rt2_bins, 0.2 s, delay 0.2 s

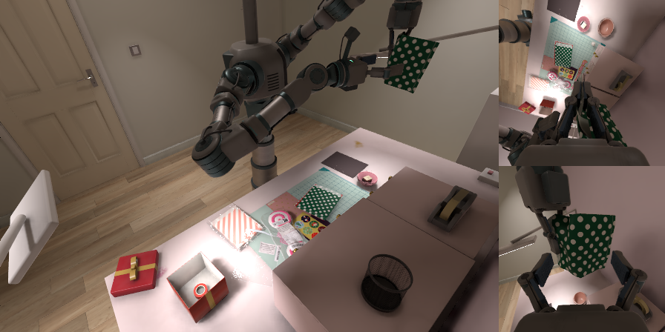R 495 -176 602, 73 68 4, 68 -73 -1, 95. L 503 -87 592, 0 0 -100, 100 -2 0, 2. Base. Camera 529 -957 817, -44 67 -60, 87 49 -9

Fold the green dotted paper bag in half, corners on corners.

0 127 133 129 128 128 127 24 128 128 129 128 128 106 255 128 128 128
